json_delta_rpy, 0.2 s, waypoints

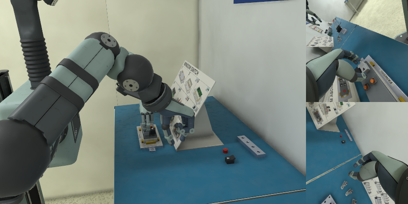R 399 -262 232, 1 0 -100, 94 33 1, 8, tips 12 25 105, 13 54 105, 5 36 62, -8 34 55. L 368 150 75, 0 0 -100, 2 100 0, 38, tips 12 -14 104, 20 -64 105, 5 -65 105, -9 -34 55. Base. Camera 279 -763 517, 13 93 -35, 99 -16 -6

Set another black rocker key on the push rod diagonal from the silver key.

{"right": {"position": {"x": -0.3, "y": -0.2, "z": 0.0}, "thumb": {"thumb_x": 0.2, "thumb_y": 0.1, "thumb_z": 0.0}, "index": {"index_x": -0.1, "index_y": -0.2, "index_z": 0.0}, "middle": {"middle_x": 0.0, "middle_y": 0.1, "middle_z": 0.2}, "ring": {"ring_x": 0.0, "ring_y": 0.0, "ring_z": -0.1}}, "left": {"position": {"x": 6.2, "y": 27.6, "z": 11.2}, "rotation": {"roll": 0.8, "pitch": 0.1, "yaw": 0.8}, "grip": 0.58, "thumb": {"thumb_x": 0.0, "thumb_y": 4.6, "thumb_z": 0.0}, "index": {"index_x": 0.0, "index_y": -4.0, "index_z": 0.0}, "middle": {"middle_x": 0.0, "middle_y": -4.0, "middle_z": 0.0}, "ring": {"ring_x": 0.4, "ring_y": 0.0, "ring_z": -0.6}}}
